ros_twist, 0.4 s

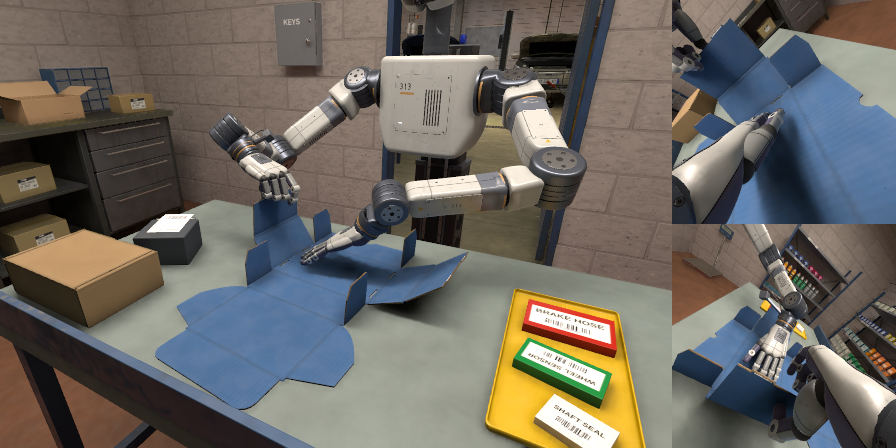R 551 -154 126, 2 25 -97, 8 96 26, 28, tips 16 17 106, 16 77 107, 6 44 74, -10 40 67, -22 39 60. L 528 9 -12, 2 1 -100, -10 100 1, 31, tips 55 -104 74, 27 -143 98, 4 -156 99, -18 -143 99, -40 -123 85. Base. Camera 1185 427 450, -76 -52 -40, -56 83 -1

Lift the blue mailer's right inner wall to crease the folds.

right_twist: {linear: {x: -0.001, y: -0.067, z: 0.007}, angular: {x: 0.00, y: 0.00, z: 0.00}}
right_gripper: {position: 0.028}
right_thumb: {thumb_x: 0.000, thumb_y: 0.000, thumb_z: 0.000}
right_index: {index_x: 0.000, index_y: 0.000, index_z: 0.000}
right_middle: {middle_x: 0.000, middle_y: 0.000, middle_z: 0.000}
right_ring: {ring_x: 0.000, ring_y: 0.000, ring_z: 0.000}
right_little: {little_x: 0.000, little_y: 0.000, little_z: 0.000}
left_twist: {linear: {x: 0.000, y: 0.000, z: 0.000}, angular: {x: 0.00, y: 0.00, z: 0.00}}
left_gripper: {position: 0.015}
left_thumb: {thumb_x: 0.000, thumb_y: 0.000, thumb_z: 0.000}
left_index: {index_x: -0.002, index_y: 0.000, index_z: 0.000}
left_middle: {middle_x: 0.000, middle_y: 0.007, middle_z: 0.004}
left_ring: {ring_x: 0.004, ring_y: 0.002, ring_z: 0.001}
left_little: {little_x: 0.000, little_y: 0.000, little_z: 0.000}
cmd_vel: {linear: {x: 0.000, y: 0.000}, angular: {z: 0.000}}
